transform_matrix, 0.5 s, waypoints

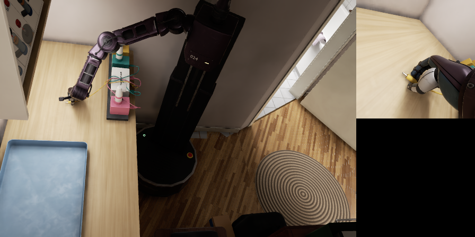R 328 -526 12, 4 -5 -100, -77 -63 0, 20, tips 13 23 105, 20 56 105, 5 55 105, -9 34 55, -18 33 50. Base. Camera 1213 37 1290, -64 -2 -77, -32 92 24
matrix: 0.634 -0.773 0.039 0.328 -0.771 -0.635 -0.046 -0.526 0.061 -0.001 -0.998 0.012; gripper: 0.020; thumb: 0.013 0.023 0.105; index: 0.020 0.056 0.105; middle: 0.005 0.055 0.105; ring: -0.009 0.034 0.055; little: -0.018 0.033 0.050
base: 0.000 0.000 0.000

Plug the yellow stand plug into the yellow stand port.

matrix: 0.634 -0.773 0.041 0.328 -0.771 -0.635 -0.046 -0.526 0.061 -0.002 -0.998 0.012; gripper: 0.007; thumb: 0.013 0.031 0.104; index: 0.020 0.049 0.105; middle: 0.005 0.049 0.105
